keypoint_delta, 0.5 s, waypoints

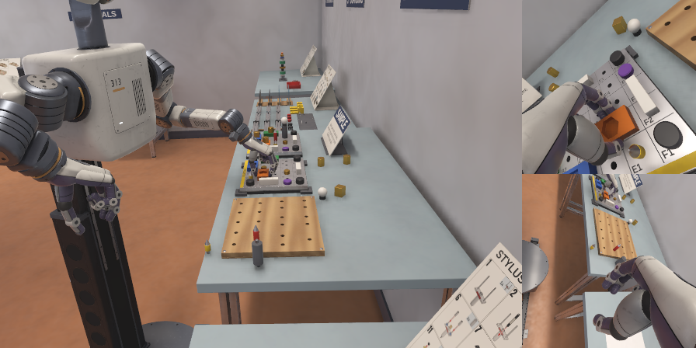R -319 335 622, 0 100 1, 55 0 84, 39, tips 15 20 124, 24 74 126, 6 74 125, -10 40 66, -22 39 59. L -23 564 1349, 0 100 -1, -100 0 5, 36, tips 15 -22 124, 23 -72 125, 6 -73 125, -10 -43 56, -22 -41 51. Base. Camera 589, -2 39 92, 100 5 0

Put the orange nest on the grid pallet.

R500500500t500500500i499500500m500501500r500500500l500500500 L500500500489500500511501499t500506500i500494500m500494500r500502502l500501502
